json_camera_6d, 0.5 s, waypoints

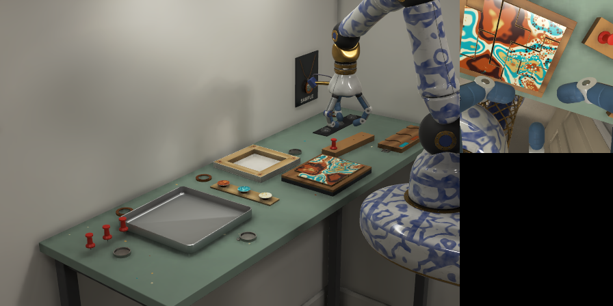R 315 -79 1974, 3 93 36, 77 -26 59, 48, tips 0 -32 132, 27 16 133, -27 16 133. Base. Camera 804, -3 -93 -37
{"arm": {"position": [0.315, -0.079, 1.974], "rotation": [-0.642, -0.258, 0.721, 0.766, -0.258, 0.589], "gripper": 0.048, "thumb": [0.000, -0.032, 0.132], "index": [0.027, 0.016, 0.133], "middle": [-0.027, 0.016, 0.133]}, "base": [0.000, 0.000, 0.000]}

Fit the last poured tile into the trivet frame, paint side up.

{"done": true}
